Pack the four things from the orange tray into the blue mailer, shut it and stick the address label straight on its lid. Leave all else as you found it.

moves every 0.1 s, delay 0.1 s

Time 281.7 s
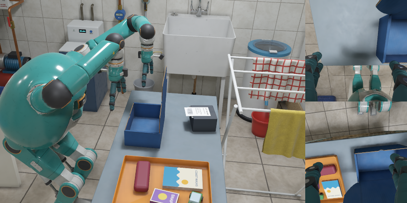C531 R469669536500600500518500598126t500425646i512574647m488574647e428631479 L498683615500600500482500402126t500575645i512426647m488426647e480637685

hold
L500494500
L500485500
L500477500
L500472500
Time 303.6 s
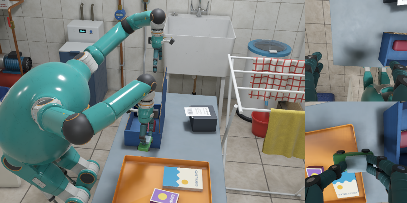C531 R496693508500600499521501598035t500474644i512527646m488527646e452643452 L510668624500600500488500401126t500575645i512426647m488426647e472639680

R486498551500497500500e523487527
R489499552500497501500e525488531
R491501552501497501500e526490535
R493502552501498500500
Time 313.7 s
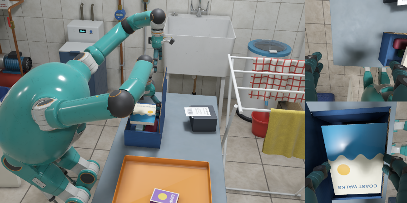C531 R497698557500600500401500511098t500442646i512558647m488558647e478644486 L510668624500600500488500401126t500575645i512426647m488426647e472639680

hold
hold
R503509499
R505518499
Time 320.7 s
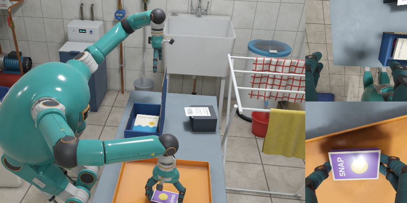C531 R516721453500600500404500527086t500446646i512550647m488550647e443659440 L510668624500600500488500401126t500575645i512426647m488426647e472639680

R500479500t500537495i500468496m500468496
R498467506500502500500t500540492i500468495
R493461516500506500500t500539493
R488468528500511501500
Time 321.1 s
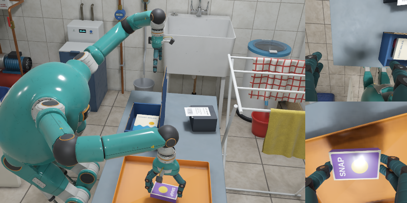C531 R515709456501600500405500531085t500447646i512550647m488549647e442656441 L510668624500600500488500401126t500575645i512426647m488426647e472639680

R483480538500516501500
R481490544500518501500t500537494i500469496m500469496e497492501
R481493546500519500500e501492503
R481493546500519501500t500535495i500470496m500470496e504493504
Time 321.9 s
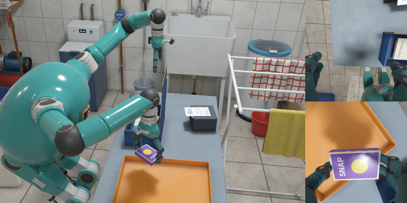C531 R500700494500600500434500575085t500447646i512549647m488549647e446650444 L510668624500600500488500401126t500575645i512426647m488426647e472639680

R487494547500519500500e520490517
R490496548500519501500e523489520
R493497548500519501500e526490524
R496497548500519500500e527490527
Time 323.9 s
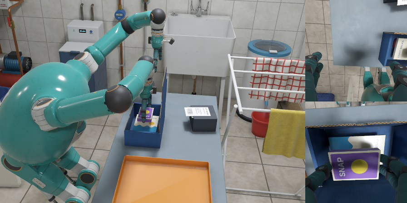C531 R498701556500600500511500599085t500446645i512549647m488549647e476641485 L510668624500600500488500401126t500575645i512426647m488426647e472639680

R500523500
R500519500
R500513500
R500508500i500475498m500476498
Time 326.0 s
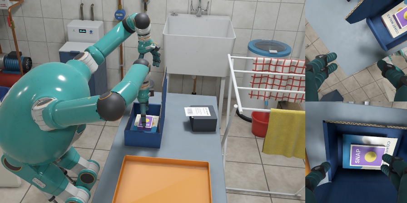C531 R496697543508600506493495600099t500441645i512558646m488557647e469641470 L500668610516599505428516433080t500551646i512454647m488454647e475636675

R495498462504485494500e469507457 L492500488503517497500t500497500
R495498462504485493500 L492500488502517497500t500498500
R495497463504485493500 L491500488502517497500
R495497463504485494500 L491501488503517497500
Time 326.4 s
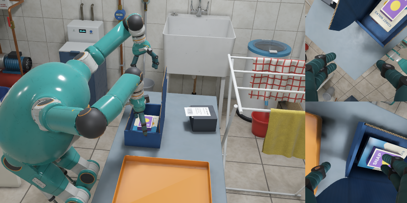C531 R494696527516598514470491595099t500441645i512558646m488557647e454645452 L496668605522597504414522454078t500548646i512453647m488453647e476635672

R495497462504485494500 L491501488503517497500
R495497462504485493500 L492500489502517497500
R495497462504484493500 L491500489502518497500e500496496
R495497463504484493500 L491500489503518497500
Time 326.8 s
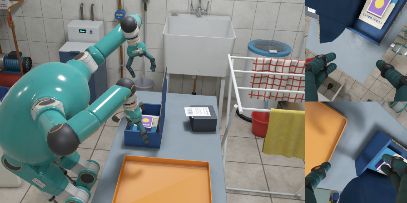C531 R491694511521595524448490585099t500441645i512558646m488557647e434650439 L493668600528596501406528479078t500548646i512453647m488453647e477634670

R495498463504485494500 L491500488503517497500
R496498463504486494500 L492501489502516497500
R497497466504486494500 L493501490502515497500
R497498474503489495500 L494500492502512498500
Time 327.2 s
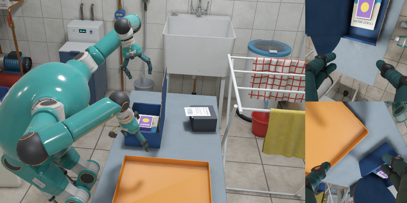C531 R489693496523591535430491571099t500441645i512558646m488557647e416652434 L489668595533595498406533503078t500548646i512453647m488453647e479633667

R498499481502492496500 L496500494501509498500
R498500490 L498500497500505499500
hold
R500500500 L500500500
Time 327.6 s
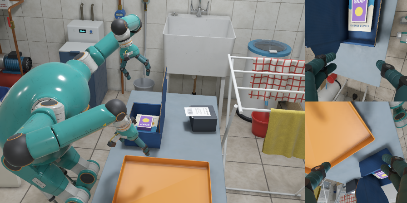C531 R488693491524589538425492566099t500441645i512558646m488557647e410653434 L488668593534594496407534512078t500548646i512453647m488453647e479633667

hold
hold
R500496501e500497500 L500496500e504501498
R500490501500499500500e499491500 L499490500e508501495
R500484500e498484501 L499485500e510498493
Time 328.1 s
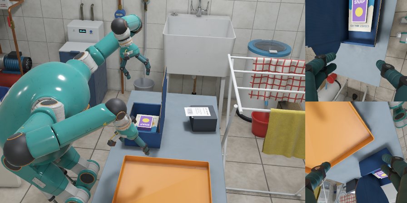C531 R489691491524589538425492565099t500441645i512558646m488557647e411651434 L488666593534594496407534511078t500548646i512453647m488453647e481633666

R499480500500500500500e498479501 L500480500e509494493
R500474500e498477501 L500474500e507490493
R500471500500500499500e499477501 L499471500500500499500e505486493
R500474500e499478501 L499475500e503485495
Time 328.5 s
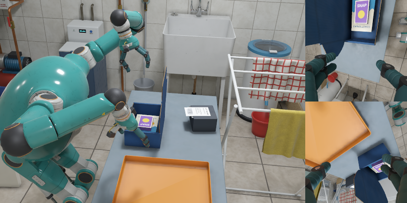C531 R488680491524589538424493565099t500441645i512558646m488557647e410641434 L488655593535594496407535511078t500548646i512453647m488453647e484629663

R500477500e499478501 L500478500e501484497
R500478500e499478501 L500478500e499483498
R500479500e498479501 L499479500e498483498
R499481500500500499500e498480500 L499481500e498484499
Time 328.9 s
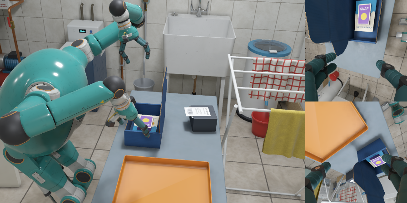C531 R488670491524589538424493565099t500441645i512558646m488557647e410632435 L487646593535594496407535512078t500548646i512453647m488453647e484622661

R499481500e498482500 L500482500e498484499
R500480500e499482500 L500480500500500499500e497483499
R500479500e500481500 L499479500e496482499
R500479500e499479500 L499479500e494481501
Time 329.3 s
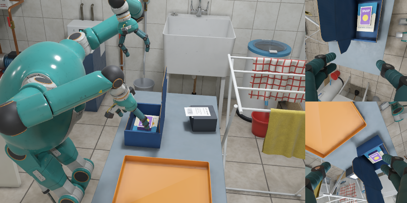C531 R488661491525589538424494565099t500441645i512558646m488557647e409624435 L487637593536593496407536512078t500548646i512453647m488453647e482615661

R499479500e499479501 L500479500e492480501
R500481501e500483501 L500481500e491482501
R500484501e501487500 L500484500e492486501
R500484500e501488501 L500484500e490485501
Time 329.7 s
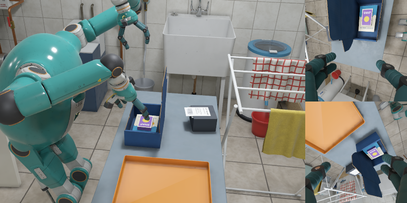C531 R488653491525589538424494565099t500441645i512558646m488557647e409616435 L487628593536593496407536512078t500548646i512453647m488453647e479607661

R501487499e502492501 L502487500500500501500e488486502
R501496500500500502500e505499501 L503495500e490494502
R502502500e506505501 L504501500500500501500e496501500
R502504500e504507500 L503504500
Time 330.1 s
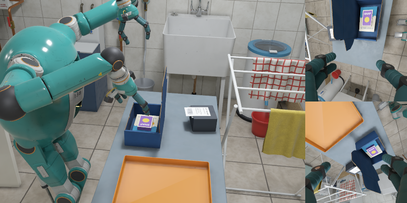C531 R488649491524589538424493565099t500441645i512558646m488557647e411615436 L488625593534594496407535512078t500548646i512453647m488453647e475603662

hold
L498496500500500499500
R498497500500500500500
L499498500
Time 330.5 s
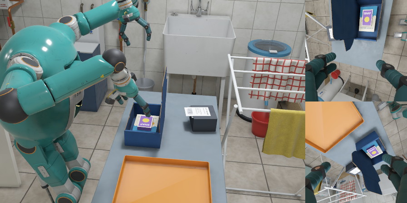C531 R488651491523590538424492565099t500441645i512558646m488557647e411616436 L488626593534594496407534512078t500548646i512453647m488453647e475604662

B491500501
B477499502
B464498503
B460498503
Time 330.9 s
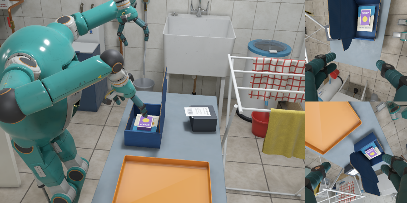C531 R482651492522590538424491565099t500441645i512558646m488557647e404616436 L481626594533594496406534511078t500548646i512453647m488453647e466604663

B467498503
B483499502
hold
hold
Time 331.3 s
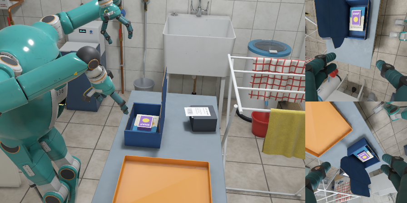C531 R471650493523589538424492564099t500441645i512558646m488557647e395616437 L470626595534594496407534511078t500548646i512453647m488453647e456604664

hold
hold
hold
hold
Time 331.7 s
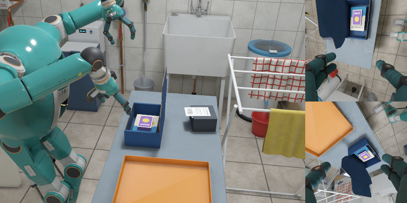C531 R472650493523589538424492564099t500441645i512558646m488557647e396616437 L470625595534594496407534511078t500548646i512453647m488453647e457604664

hold
hold
hold
R502501502t500503500i500496500m500499499 L509504494t500498500i500502500m500502500e499495498
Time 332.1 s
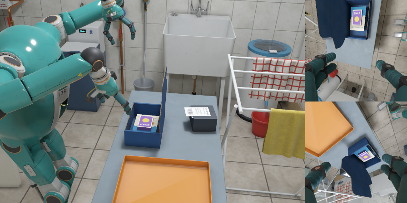C531 R472650493523590538424492564099t500441645i512558646m488557647e396616437 L471626595534594496407534511078t500548646i512453647m488453647e457604664

R506503503500498499500t500511500i500488500m500490499 L521508486t500495500i500504500m500504500e498489496
R510505504501497499500t500512500i500487500m500489499 L532512480i500504500m500504500e499486491
R511505504501498499500t500509500i500487500m500487500 L538513476i500505500m500505500e500484486
R512506505501498499500t500505500i500487500m500487500 L540515475t500496500i500505500m500505500e504490480
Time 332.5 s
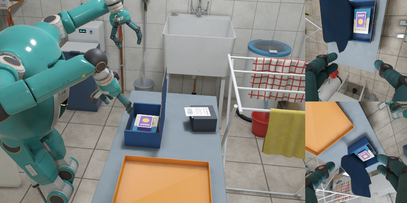C531 R476652495522589540422492562076t500452645i512545646m488546646e399619438 L483631587533594497406533511070t500544646i512457647m488457647e457599660

R513505506501497498500t500504500i500487500m500487500 L540514475t500496500i500505500m500505500e509500476
R514506507501496498500t500506500i500488500m500488500 L541515475t500496500i500505500m500505500e512507472
R515508508501496498500t500508500i500490500m500489500 L542516474t500495500i500505500m500505500
R516507508501496498500t500511500i500495500m500496500 L541515474t500495500i500505500m500505500
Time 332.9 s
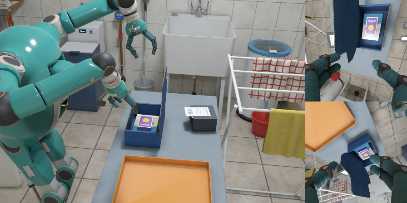C531 R482655498522588542418493557056t500458645i512531646m488532646e405622439 L501637577533594497406533510059t500539646i512463647m488463647e461600648

R516508508501496498500t500512500i500496500m500496500 L539516475t500495500i500505500m500505500
R516508508501496498500t500501500i500499500m500499500 L534518478t500495500i500505500m500505500
R516507508501496498500t500503500i500495500m500494500 L527520483t500495500i500506500m500506500
R516507508501497498500t500504500i500499500m500498500 L517523489t500495500i500506500m500506500
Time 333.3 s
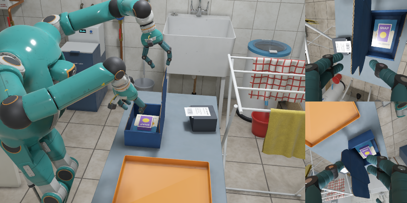C531 R489658501522587545415494552045t500466645i512527646m488528646e412626442 L515644567533594497406534511047t500533646i512469647m488469647e465605635

R516508508501497498500 L509526495t500495500i500506500m500506500
R516508508501496498500t500501500i500501500m500500501 L503525498t500494500i500506500m500506500
R516507508501496498500t500505498i500496499m500496499 L500521499t500494500i500506500m500506500
R516507508501496498500t500502500i500501500m500501500 L500512500t500494500i500506500m500506500
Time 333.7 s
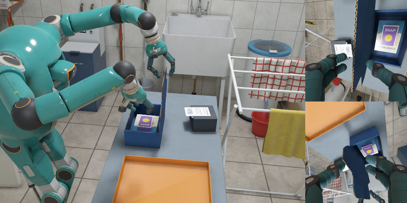C531 R496662505521585548412496547038t500471645i512526646m488526647e419630446 L518655566534594496407534511034t500526646i512476647m488476647e466611634

R516508508501496498500 Lt500494500i500506500m500506500
R516508508501496498500 L500500500t500494500i500506500m500506500
R516507508501497497500 Lt500494500i500506500m500506500
R515507508501497498500 Lt500494500i500506500m500506500
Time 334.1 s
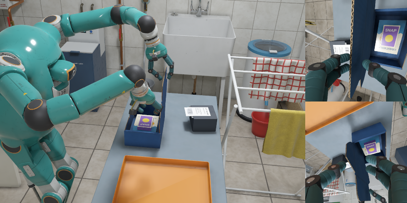C531 R503665508521584550409498542038t500472645i512527646m488527646e425633450 L518656566534594496407534511019t500519646i512483647m488483647e466611634

R514507507501497498500 Lt500494500i500506500m500506500
R513506506501497498500 Lt500494500i500506500m500506500
R511506505501497498500 Lt500494500i500506500m500506500
R509505505501498499500 Lt500494500i500506500m500506500
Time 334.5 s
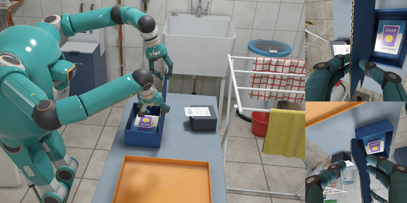C531 R509668511520583552407499537038t500472645i512527646m488527646e429636454 L518656566534594496407534511005t500512646i512490647m488490647e466611634

R508504504501498499500 L499500500500500499500t500494500i500506500m500506500
R507502503e505498505 L496501500499500495500t500499499i500502499m500502499
R505502502500499499500 L493502501499500491500t500494497i500505497m500505497
R503501502 L490503502499500487500t500490494i500509495m500509495
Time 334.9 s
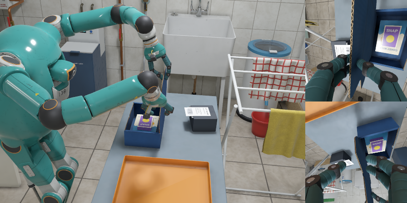C531 R512669512520582554406500535038t500472645i512527646m488527646e431636457 L516656566541591495409541510000t500509646i512492647m488492647e466611637

L488504501498500484500t500487494i500510495m500511495
L487505502498500482500
L486507502498500482500i500510496
L487510501498500483500t500489495i500511495
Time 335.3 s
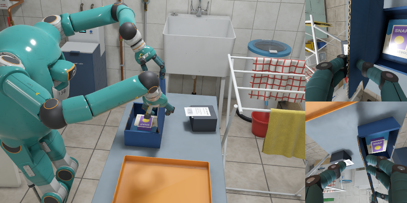C531 R512669512520582554406500535038t500472645i512527646m488527646e432636457 L511657566563578493423563509000t500508645i512492647m488492647e465611644

L488512501498499483500
L490515501499499483500
L491517501499500483500t500493497i500514494m500514494
L492519501499500483500t500495498i500516493m500516492
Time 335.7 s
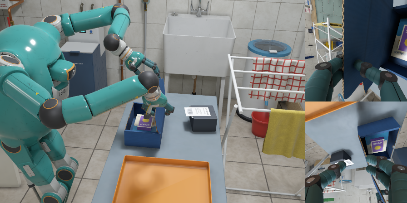C531 R512670512520582554406500535038t500472645i512527646m488527646e432636457 L507660567581558491442581506000t500503642i512489648m488489648e465614645

L494521501499500483500t500497500
L496523500499500483500t500496499i500514494m500514494
L497526499499500483500e505515483
L498526498499500484500e502487465
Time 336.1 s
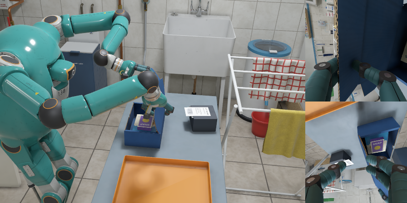C531 R511670512520582554406500535038t500472645i512527646m488527646e432636457 L504666567593534489466594503000t500499640i512487648m488487648e467621641

L499523499499500484500e496462443
L502521500499499484500e490463430
R501500499 L505522500499499484500e489485431
L507522501499499484500e490506440
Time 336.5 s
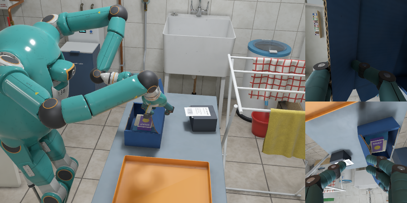C531 R511669512520582554406500535038t500472645i512527646m488527646e432636457 L503671567599508489492600500000t500499640i512486648m488485648e464608615

L508522501499499484500e491521451
L509520501499499484500e492528461
L508517501499499484500e493531470
L506512501499499487500t500496498i500515494m500515494e494527479
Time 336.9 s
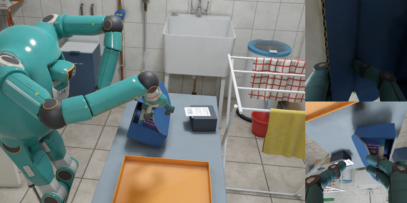C531 R512670512520582554406500535038t500472645i512527646m488527646e432636457 L506677567598483489516599498000t500501641i512488648m488488648e460618598

L505507500499500490500i500514495m500514495e495519485
Lt500495498i500513495m500513495
Li500511496m500511496
L501499500500499499500
